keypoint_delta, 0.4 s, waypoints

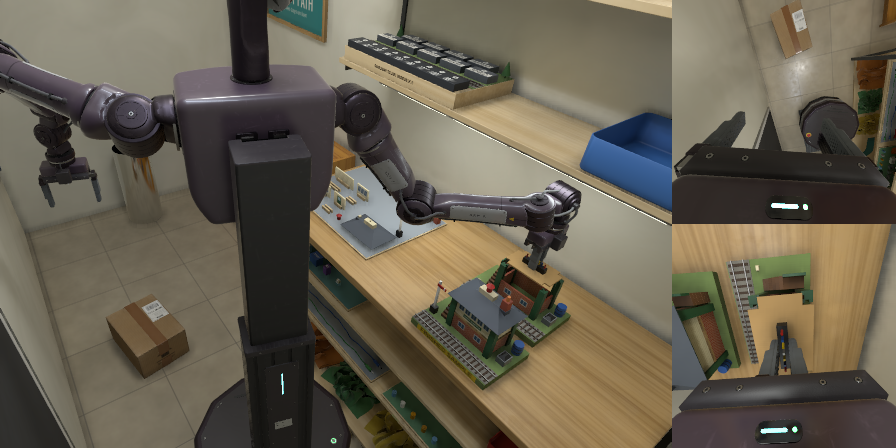R 572 789 936, 0 100 0, 80 0 59, 13. L -704 767 1112, 0 100 0, 95 0 31, 110. Base. Camera 941, 3 59 81, 100 -5 0

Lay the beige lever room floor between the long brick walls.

R500508499511499508490499493 L500500500 B500500500
